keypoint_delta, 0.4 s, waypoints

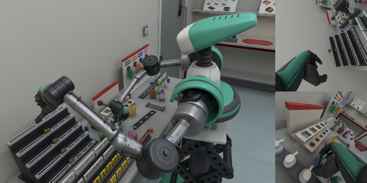R -147 794 996, -17 98 6, 30 -1 95, 48, tips 15 13 124, 21 76 125, 4 77 125, -12 72 122, -28 74 109. L -353 425 582, -69 72 -4, 6 -1 -100, 24, tips 15 -20 124, 15 -74 126, 6 -43 74, -10 -40 66, -22 -39 59. Base. Camera 1675, -2 51 86, 100 3 0

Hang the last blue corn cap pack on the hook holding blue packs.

R500492500505500514495500484t501512498i500492500m500494499r500497500l500497500 L500500500501500496500500504t500500500i500500499m500499500r500500499l500500500 B500500500
